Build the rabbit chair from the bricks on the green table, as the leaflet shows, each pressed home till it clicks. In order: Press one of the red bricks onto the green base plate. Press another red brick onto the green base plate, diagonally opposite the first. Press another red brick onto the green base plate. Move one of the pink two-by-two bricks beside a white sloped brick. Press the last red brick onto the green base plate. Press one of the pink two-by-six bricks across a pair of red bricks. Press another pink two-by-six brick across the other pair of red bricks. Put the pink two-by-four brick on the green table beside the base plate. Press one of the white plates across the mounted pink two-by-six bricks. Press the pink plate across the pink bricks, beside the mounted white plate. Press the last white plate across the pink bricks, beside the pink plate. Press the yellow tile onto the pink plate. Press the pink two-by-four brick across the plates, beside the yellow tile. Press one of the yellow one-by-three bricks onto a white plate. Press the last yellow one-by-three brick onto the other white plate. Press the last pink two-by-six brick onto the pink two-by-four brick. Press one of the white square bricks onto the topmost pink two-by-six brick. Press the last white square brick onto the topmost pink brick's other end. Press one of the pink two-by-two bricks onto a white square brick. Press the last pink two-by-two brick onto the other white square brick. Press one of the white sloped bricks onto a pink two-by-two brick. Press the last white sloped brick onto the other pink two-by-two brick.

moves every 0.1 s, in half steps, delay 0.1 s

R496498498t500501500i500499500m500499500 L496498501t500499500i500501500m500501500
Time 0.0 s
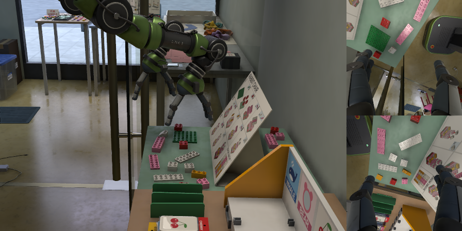C523 R514627545500600500591500541126t500425646i512574647m488574647e456540519 L484622592500600500409500458126t500575645i512426647m488426647e417539595

R497502497500494500500t500509500i500491500m500491500 Lt500491500i500509500m500509500
R499508496502486499500t500512500i500488500m500488500 Lt500488500i500512500m500512500
R501520489502470496500t500511500i500489500m500489500 Lt500489500i500511500m500511500
R505536482503452495500t500510499i500490499m500490499 Lt500489500i500511500m500511500
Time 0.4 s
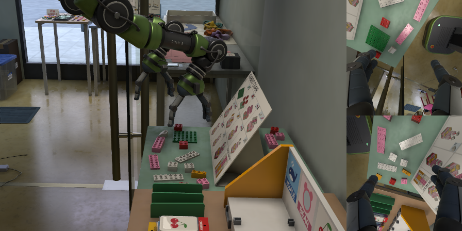C523 R514627545500600500589500545112t500435646i512564647m488564647e456540519 L484622592500600500409500459113t500566646i512436647m488436647e417539595

R506548473502436493500t500511500i500489500m500489500 Lt500489500i500511500m500511500
R506556468502424493500t500511500i500489500m500489500 Lt500489500i500511500m500511500
R504556465501416492500t500512500i500488500m500488500 Lt500489500i500511500m500511500
R501556462501414492500t500511500i500489500m500489500 Lt500489500i500511500m500511500
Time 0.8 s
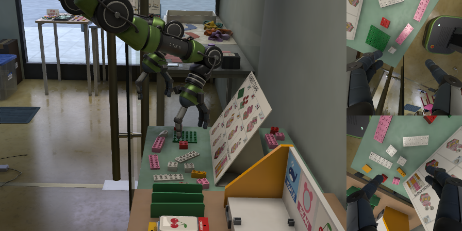C523 R516637540503600503564496577085t500448646i512550647m488550647e455541519 L484622592500600500409500458086t500552646i512449647m488449647e417539595

R500550460499412493500t500511500i500489500m500489500 Lt500489500i500511500m500511500
R496544459498412494500t500511500i500488500m500488500 Lt500489500i500511500m500511500
R493540458496412495500t500512500i500488500m500488500 Lt500489500i500512500m500512500
R491536457493414495500t500512500i500488500m500488500 Lt500488500i500512500m500512500
